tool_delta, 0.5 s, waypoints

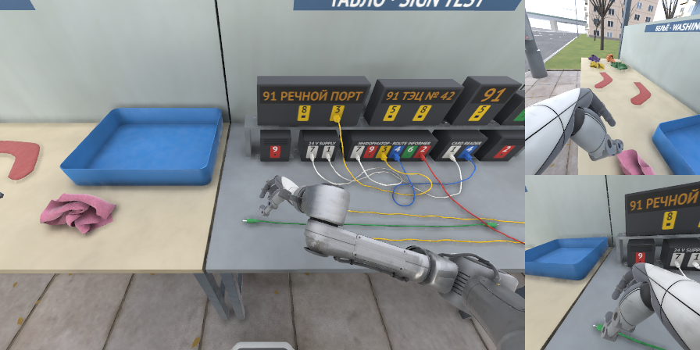R -3 513 384, -64 76 2, 2 0 100, 14, tips 16 30 123, 18 72 124, 7 47 80, -11 43 71. L -639 390 312, 0 76 65, 100 0 0, 15, tips 15 -28 134, 16 -73 136, 7 -47 80, -11 -43 71. Base. Head 0 46. Camera 1435, 0 72 69, 100 0 0

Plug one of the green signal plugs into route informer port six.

R466496556500500500499t500499500i500500500m500500500r500500500 L500500500500500500501t500500500i500500500m500500500r500500499 B500500500
